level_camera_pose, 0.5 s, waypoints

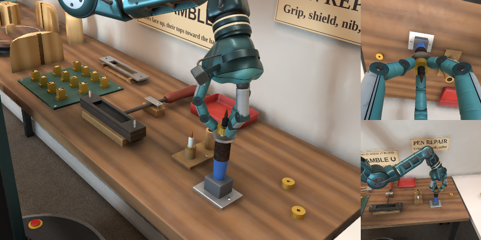R 96 349 635, 0 100 1, -36 -1 93, 23, tips 0 -19 152, 17 10 152, -17 10 152. Base. Camera 507, 2 48 88, 100 -5 0
R524587409500600501464499593023t500500500i500500500m500500500 B500500500

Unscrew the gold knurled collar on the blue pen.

R524587409500600500419500559008t500515493i482489490m516490491
